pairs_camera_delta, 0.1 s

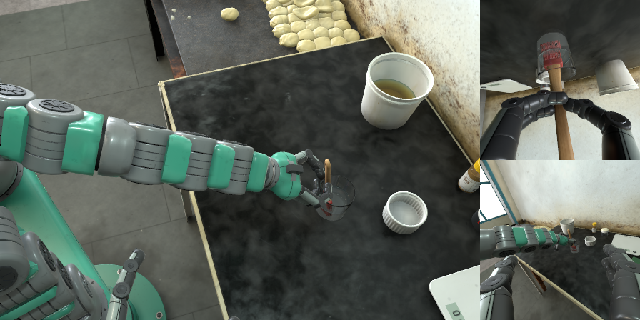R -74 170 552, 51 -51 69, 81 55 -18, 126, tips 0 -75 146, 12 74 147, -12 74 147. L 176 45 910, 81 13 57, -10 -93 36, 2, tips 0 12 131, 12 2 127, -12 -14 132. Camera 929, 1 -55 -84

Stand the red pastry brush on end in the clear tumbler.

R: position x=+0 y=+0 z=+0 | L: position x=+0 y=+3 z=+6 rotation rx=+0.0 ry=-0.2 rz=+0.0 grip=-2 thumb thumb_x=+0 thumb_y=-9 thumb_z=-6 index index_x=+0 index_y=+1 index_z=-1 middle middle_x=+0 middle_y=+15 middle_z=-8
